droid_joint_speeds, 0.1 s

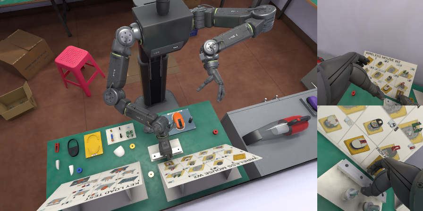R joints 37 32 -49 89 20 -67 49, 589 -184 41, 0 0 -100, 100 -9 0, 43, tips 12 11 105, 20 67 106, 5 68 105, -8 34 56, -17 33 50. L joints 115 40 -105 133 42 -73 154, 502 36 371, 42 -62 -66, -85 -53 -5, 81, tips 13 10 103, 18 -89 104, 3 -89 105, -11 -90 102, -24 -88 86. Torso joints 789. Base. Camera 823 -335 1028, -46 19 -87, 37 93 0

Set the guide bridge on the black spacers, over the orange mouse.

[-0.03, -0.03, -0.01, -0.08, -0.04, 0.07, 0.00, 0.46, 0.000, 0.000, 0.000, 0.000, 0.000, 0.000, 0.000, 0.000, 0.000, 0.000, 0.000, 0.000, 0.000, 0.000, 0.000, 0.00, 0.00, 0.00, 0.00, 0.00, 0.00, 0.00, 0.00, 0.000, 0.000, 0.000, 0.000, 0.000, 0.000, 0.000, 0.000, 0.000, 0.000, 0.000, 0.000, 0.000, 0.000, 0.000, 0.000, 0.000, 0.000, 0.00]
